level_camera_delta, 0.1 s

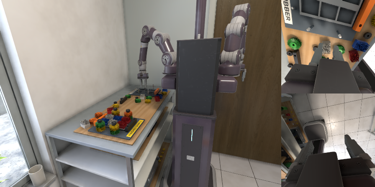R 737 303 1156, 0 100 0, 93 0 -38, 94. L 8 376 1365, 1 100 1, 94 -1 -34, 32. Base. Camera 494, -2 31 95, 100 5 0

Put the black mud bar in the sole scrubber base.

R500500500500500500500 L452500473499499500500 B500500500
